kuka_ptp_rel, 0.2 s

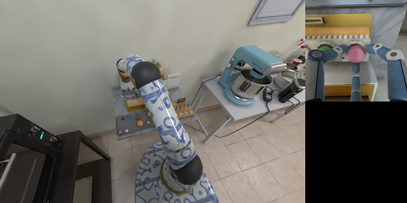R joints -19 43 -5 77 4 60 -46, 591 151 101, -1 0 -100, 50 86 -1, 43, tips 0 -29 146, 26 15 146, -26 15 146. Torso joints 524. Base. Head -14 51. Camera 14 132 723, 61 -16 -78, -25 -97 0

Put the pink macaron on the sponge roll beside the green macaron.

GRIP(45.7)
SET_thumb({thumb_x 0.0, thumb_y -1.3, thumb_z 0.0})
SET_index({index_x -0.5, index_y -1.1, index_z 0.4})
